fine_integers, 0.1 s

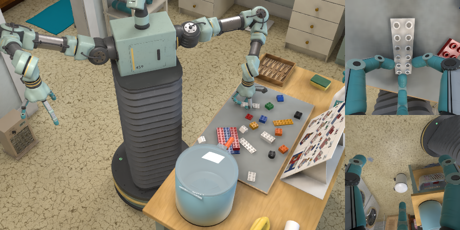R 320 -477 340, 0 0 -100, 0 100 0, 142, tips 0 -82 147, 71 41 147, -71 41 147. L 227 463 15, 0 0 -100, 100 6 0, 31, tips 0 27 133, 19 -13 132, -18 -10 131. Base. Camera 1474 -262 1426, -66 18 -73, 28 96 -1
32045,-47670,33956,-18,-31400,-47,14210,0,-8183,14668,7073,4073,14675,-7075,4073,14674,22666,46328,1498,21579,22824,-42,3125,0,2709,13261,1900,-1321,13231,-1784,-1038,13096,0,0,0

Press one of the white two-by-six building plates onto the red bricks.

32045,-47657,33966,-17,-31402,-44,14210,0,-8180,14669,7073,4070,14675,-7073,4070,14675,25134,43041,3886,21282,23108,-53,1669,0,2108,12937,1195,-332,12631,-1403,-842,12898,17,5,-3
